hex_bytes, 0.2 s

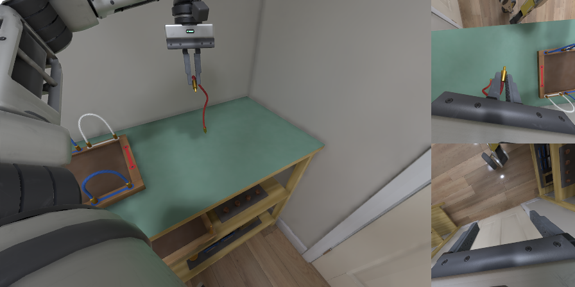R 388 243 -41, 0 100 0, -34 0 94, 110. L -58 159 442, 3 98 -19, -98 -1 -20, 12. Base. Head 35 41. Camera 1297, 0 66 75, 100 0 0

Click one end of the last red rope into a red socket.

8008008008008008000007B87AE7C183B80D62EFFF800800800800800
